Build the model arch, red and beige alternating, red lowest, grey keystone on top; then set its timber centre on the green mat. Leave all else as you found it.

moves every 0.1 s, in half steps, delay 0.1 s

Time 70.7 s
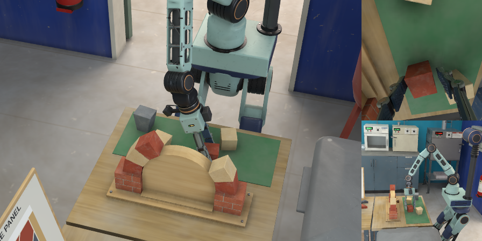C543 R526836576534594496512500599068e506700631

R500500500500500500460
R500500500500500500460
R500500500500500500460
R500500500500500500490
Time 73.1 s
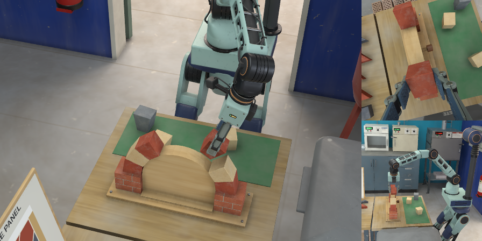C543 R527787533469595509527499596049e540704614

R500520498
R500506500500500502500
hold
hold
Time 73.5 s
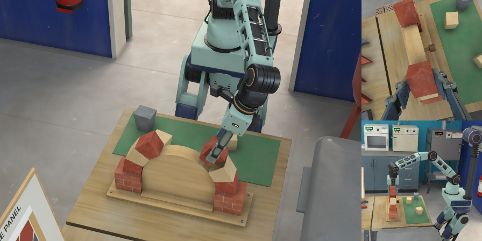C543 R527791533466593510527500596049e542707611

R500510502
R498520502
R498524502
R498518500
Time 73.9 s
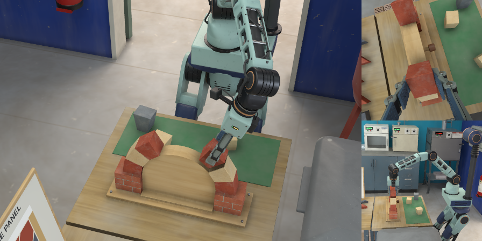C543 R527794533466593510527500596049e542708611

R498514500
R498510500
hold
hold
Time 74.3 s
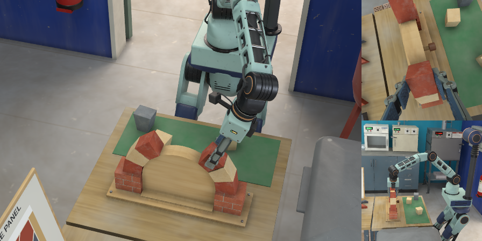C543 R527797533466593510527500596049e542708610

hold
R500500502500498500519
hold
R500500500500500500500
hold
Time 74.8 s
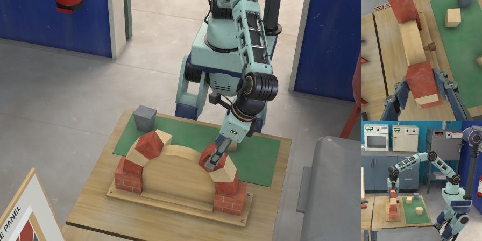C543 R527797533466593510526500596056e542708611

hold
hold
R504488499
R512470496
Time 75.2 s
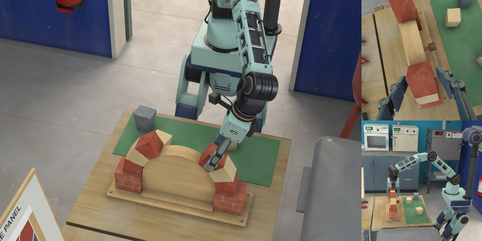C543 R527797533466593510527500596068e542708610

R522446498500502500500
R533426503500506500500
R535426514500512498500
R534448533497520496500
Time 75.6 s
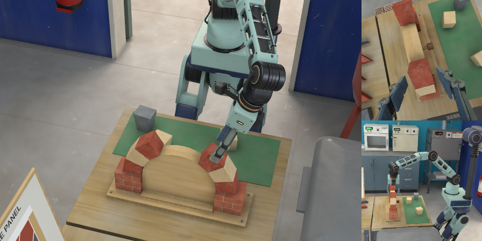C543 R531786533466593510529500596068e544707612

R527476552497528496500
R523502565497534496500
R516524570497538496500
R512534571497536496500
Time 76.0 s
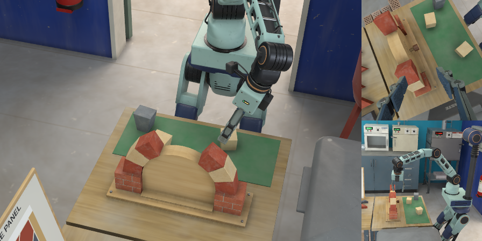C543 R537780543471595514547502588068e545700619

R512538571495536497500
R512538571495538497500
R511540569497538496500
R509540567497538494500
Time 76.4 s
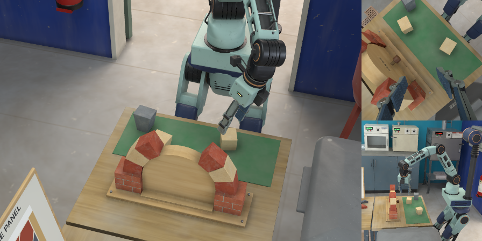C543 R540788558477596518569504572068e545692628

R509544567497536494500
R507544566497536494500
R507548564495538497500
R504548562495536497500
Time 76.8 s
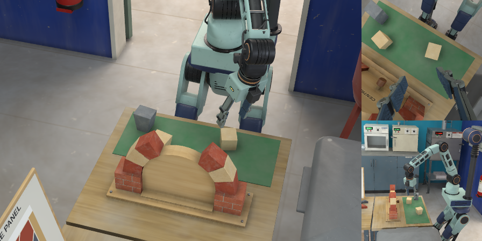C543 R542797573485597520587503550068e544688636

R506552560497536496500
R503558552497536494500
R502560538495536497500
R501562528495534497500
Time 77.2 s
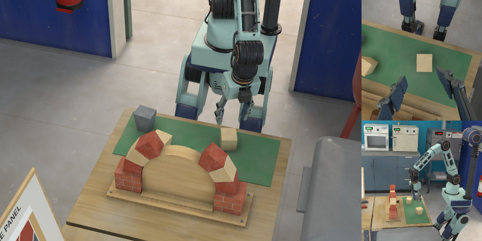C543 R543809585493598520597502525068e543686640

R503556516497528496500
R499544508497520496500
R498528502498512498500
hold
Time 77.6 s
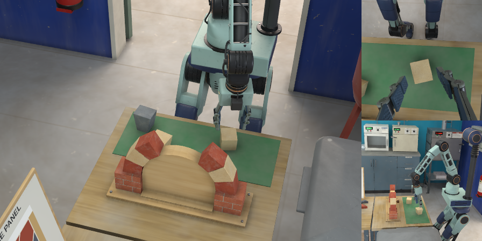C543 R543821590500598518600500503068e543687637

hold
R502500500500500500500
hold
R500500500
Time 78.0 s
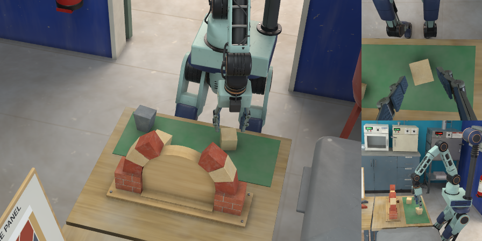C543 R543822590500598518600500501068e542688636

R500508502
R499526506
R499542506
R499550508
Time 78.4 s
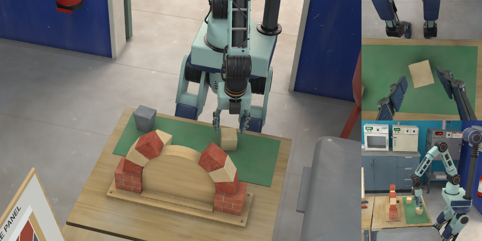C543 R543826591500598518600500501068e542689634

R501548508
R501540506
R501522504
R500508502
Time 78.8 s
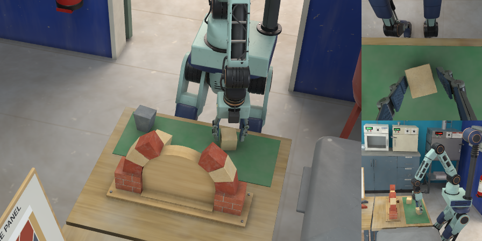C543 R543835592500598518600500501068e542693628

hold
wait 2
R500500500500498500460
R500500500500498500460
R500500500500500500460
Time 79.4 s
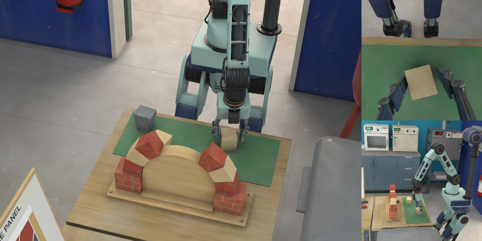C543 R543836592500598518600500502066e542693627

R498500500500500500460
R500500500500500500460
R500500500500500500490
R500496500500500500490
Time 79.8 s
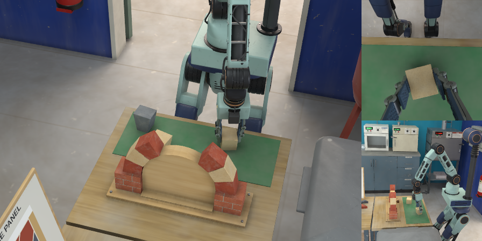C543 R543836592500598518600500502049e542693627

R500478500498494498490
R500454498498486498500
R498426498495478497500
R497406494493472495500
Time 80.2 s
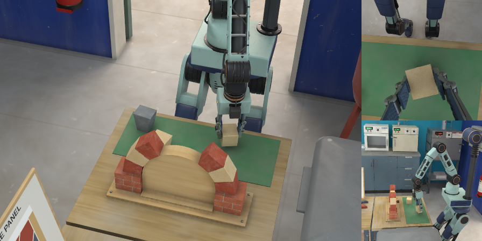C543 R543829592500599516600499509049e542690631

R490398487493468493500
R483402481493466493500
R472410466493464493500
R463418458493464493500
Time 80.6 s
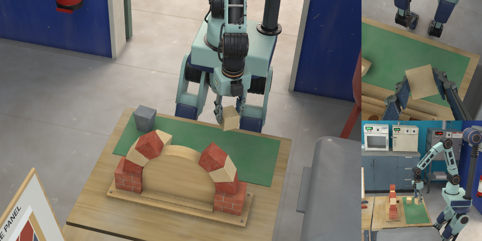C543 R540808589501599510594495534049e540682648

R452430445493464493500
R445440438493464495500
R440448431493466495500
R435454426491466493500
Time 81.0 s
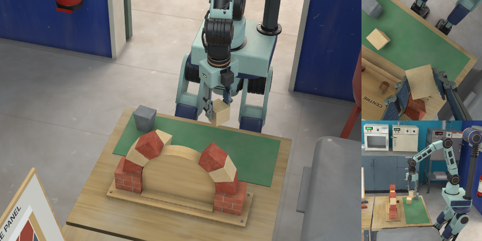C543 R530793576505600506581493558049e537682650

R432458422491466493500
R430460422491468495500
R433460426491468495500
R435460426491468495500
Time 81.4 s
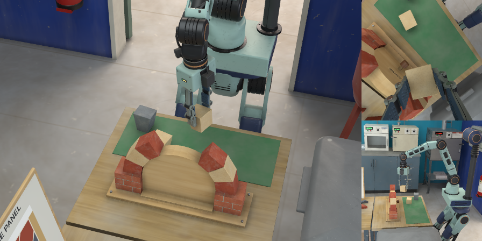C543 R515784560509600502564493577049e530686641

R433466426491466493500
R434478432491466493500
R439502449491468493500
R450524470491470495500
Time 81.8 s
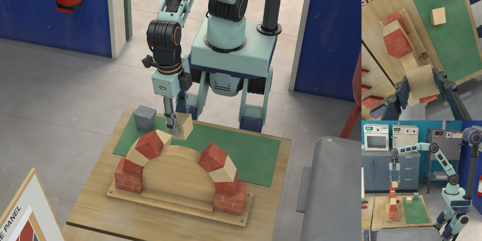C543 R501778545514599499542495591049e520695629

R465536486491476497500
R479534495494484499500
R490520502498492498500
hold
